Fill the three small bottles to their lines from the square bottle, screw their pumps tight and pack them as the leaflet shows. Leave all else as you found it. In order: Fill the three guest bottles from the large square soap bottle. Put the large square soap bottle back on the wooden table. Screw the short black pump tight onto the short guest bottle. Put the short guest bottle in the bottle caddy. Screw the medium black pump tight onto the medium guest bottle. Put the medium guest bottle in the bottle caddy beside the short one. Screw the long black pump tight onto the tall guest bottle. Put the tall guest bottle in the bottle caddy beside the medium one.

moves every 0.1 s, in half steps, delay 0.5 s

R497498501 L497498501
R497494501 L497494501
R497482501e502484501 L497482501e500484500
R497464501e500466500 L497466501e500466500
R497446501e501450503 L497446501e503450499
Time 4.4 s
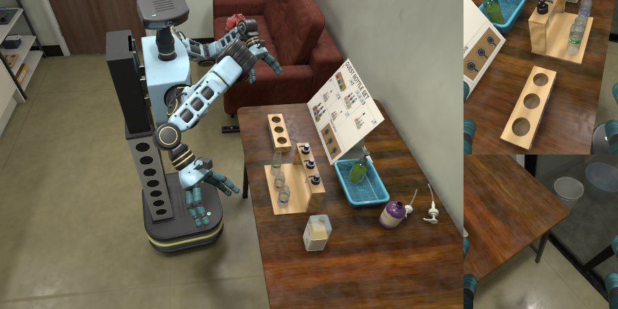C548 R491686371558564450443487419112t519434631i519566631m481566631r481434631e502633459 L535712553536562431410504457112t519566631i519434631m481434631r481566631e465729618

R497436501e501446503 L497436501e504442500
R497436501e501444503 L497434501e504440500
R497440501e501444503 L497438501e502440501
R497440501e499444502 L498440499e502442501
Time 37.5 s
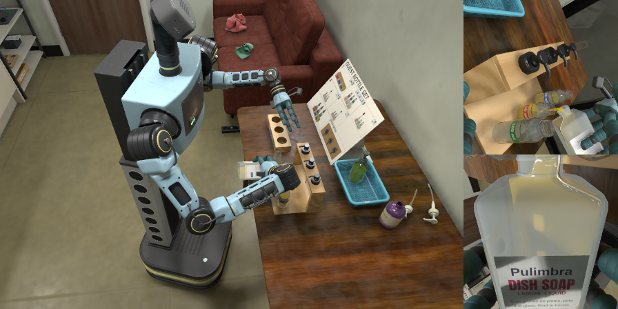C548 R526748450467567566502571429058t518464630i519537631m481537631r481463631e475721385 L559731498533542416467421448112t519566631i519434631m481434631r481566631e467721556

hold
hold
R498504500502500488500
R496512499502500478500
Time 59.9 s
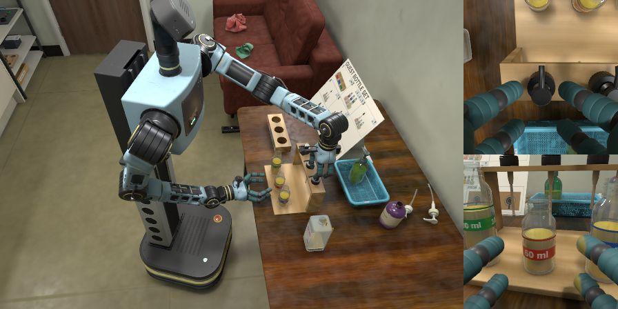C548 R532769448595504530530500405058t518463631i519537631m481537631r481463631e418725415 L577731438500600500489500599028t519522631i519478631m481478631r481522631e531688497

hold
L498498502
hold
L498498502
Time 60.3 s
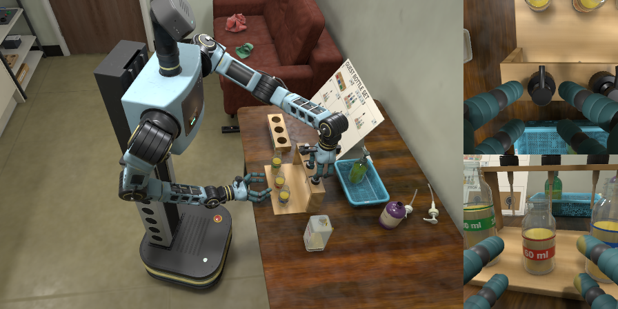C548 R532769448595504530530500405058t518463631i519537631m481537631r481463631e418725415 L577731438500600500490500599028t519522631i519478631m481478631r481522631e531689497

hold
R502500502 L498504502
R510500504 L498512502
R525500508 L498526502
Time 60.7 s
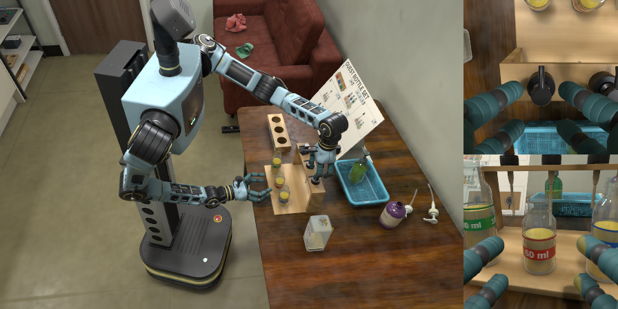C548 R532769448595504530530500405058t518463631i519537631m481537631r481463631e418725416 L577731438500600500490500599028t519522631i519478631m481478631r481522631e531689497

R540500513 L498542502
R550500516 L498550502
R552502519 L500552500
R548502518 L500542500t500495500i500505500m500506500r500495500
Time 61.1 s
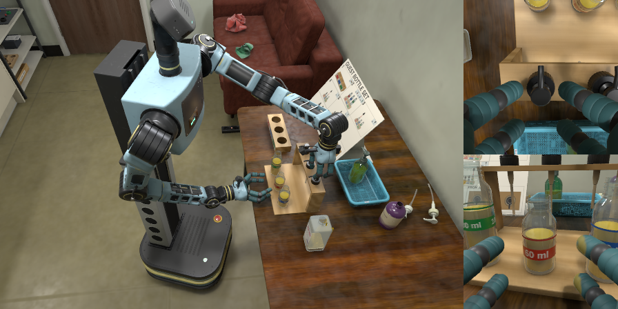C548 R533769449595504530530500405058t518463631i519537631m481537631r481463631e418725416 L577732438500600500490500599028t519522631i519478631m481478631r481522631e531689498

R540502515 L498532502
R529500511t500505500i500495500m500495500r500505500 L498518502t500495500
Lt500495500i500505500m500506500r500495500
R508498503t500505500i500495500m500495500r500505500 L498502502t500495500i500505500m500506500r500495500
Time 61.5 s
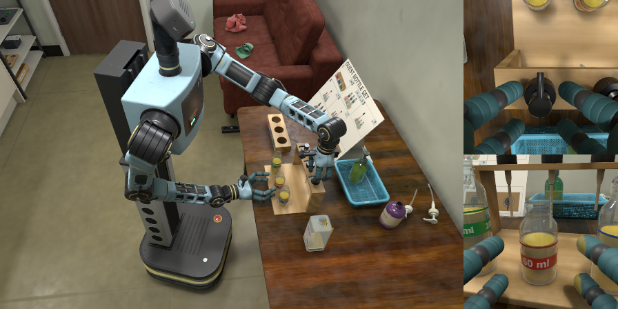C548 R539769451595504530530500405058t518463631i519537631m481537631r481463631e425727417 L577738438500600500490500599028t519522631i519478631m481478631r481522631e530691497

Rt500505500i500495500m500495500r500505500 Lt500495500i500505500m500506500r500495500
Rt500505500i500495500m500495500r500505500 Lt500499500i500505500m500501500r500495500
R498500500t500505500i500495500m500495500r500505500 Li500501500r500495500
Rt500505500i500495500m500495500r500505500 L498494500t500495498i500505498m500508497r500495498
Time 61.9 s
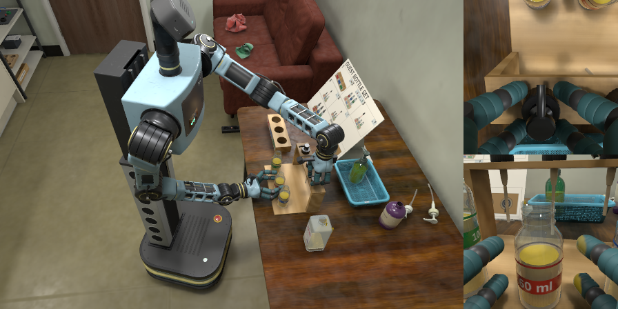C548 R546770453595504530530500405054t518465631i519535631m481536631r481465631e430728419 L577744438500600500490500599018t519517631i519482631m481483631r481518631e529692497

Rt500505500i500495500m500495500r500505500 L498486500t500489496i500513494m500517493r500488494
Rt501500500i500499500m500499500r500501500 L498466500t500484493i500522489m500524488r500480489e501494496
Rt500505499i500490498m500490498r500509498 L498444500i500522489m500523488r500479489
Rt500511497i500481494m500481494r500518495 L494422501r500481490
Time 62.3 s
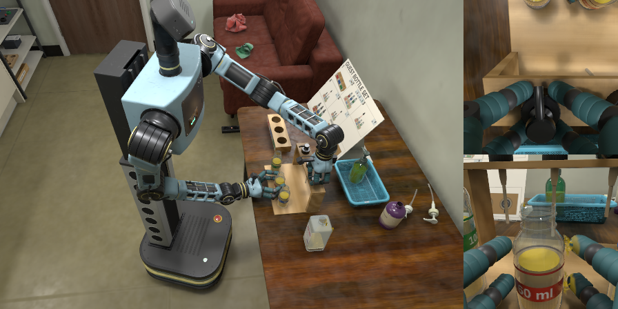C548 R547770453595504530530500405043t518471631i519530631m481530631r481470631e431728419 L577744438500600500490500599011t519514632i519486631m481486632r481513631e529693497

Rt500516495i500475491m500475491r500524492 L489406506500502500500i500520490r500481490
Rm500477492 L473406516500504500500
Ri500477492 L447420526500506500500e515500545
L420446542e511518569
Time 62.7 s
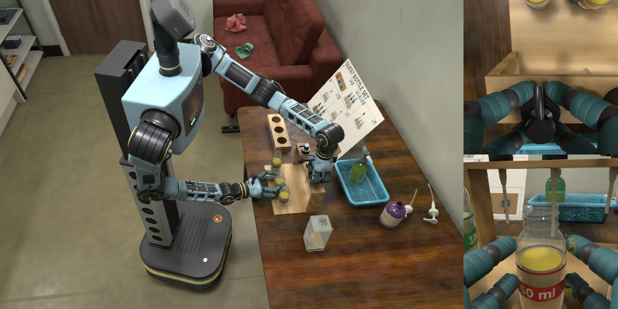C548 R547770453595504530530500405039t519473631i519528632m481528632r481472631e431728419 L577741438500600500490500599005t519510630i519489630m481490631r481511630e529692497

L396474554502506500500e509522591
L389500557502506502500e506518598
L396520554e501512591
L414536545e492518572
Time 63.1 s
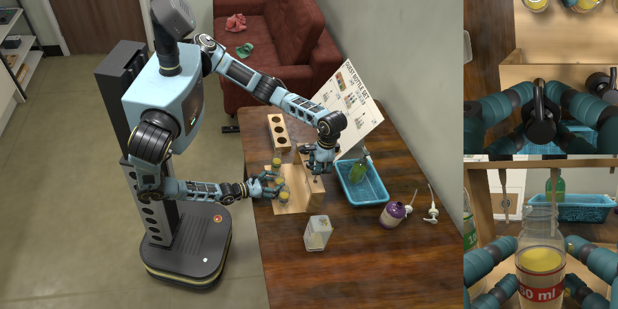C548 R547770453595504530530500405036t519474630i519526631m481526631r481474631e431728419 L575726439500600499491501600005t519510630i519489630m481491630r481510630e531690501

L434548534501502506500e484528550
L452548522501502504500e481534531
L467540513e483530517
L480526509
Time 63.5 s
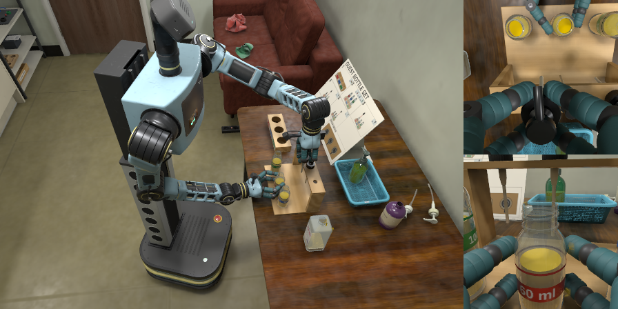C548 R547770453595504530530500405036t519474630i519526631m481526631r481474631e431729419 L560722447502600499494501600005t520510630i519489630m481491630r481510630e533693516

hold
hold
L498500500
hold
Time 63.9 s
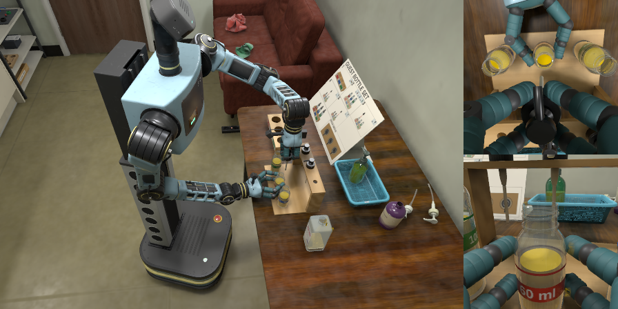C548 R547770453595504530530500405036t519474630i519526631m481526631r481474631e431729419 L549729453501600499495501600005t520510630i519489630m481491630r481510630e530698523

hold
hold
hold
hold
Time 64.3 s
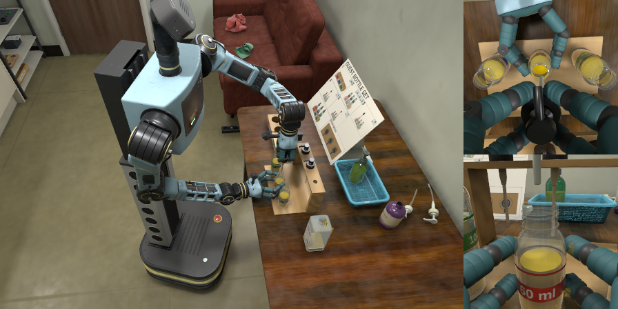C548 R547770453595504530530500405036t519474630i519526631m481526631r481474631e430729419 L548732454500600500495500600005t520510630i519489630m481491630r481510630e529699524

L498500498
hold
hold
L498498500
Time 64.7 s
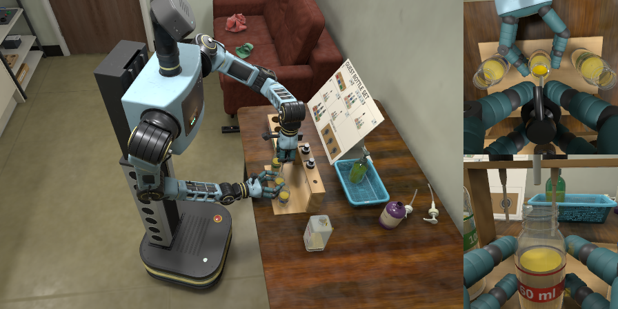C548 R547770453595504530530500405036t519474630i519526631m481526631r481474631e431729419 L548732454500600500495500600005t520510630i519489630m481491630r481510630e529699524

hold
hold
L496510499
L494524499500502500500
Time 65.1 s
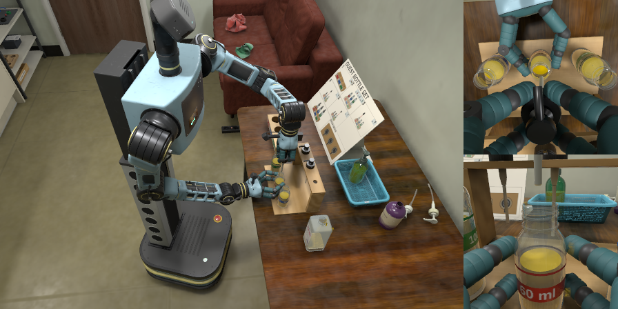C548 R547770453595504530530500405036t519474630i519526631m481526631r481474631e431729419 L548732453500600500495500600005t520510630i519489630m481491630r481510630e529699524

L494548499500506500500
L496566499500508500500
L496576499500510500500
L496576499500510500500
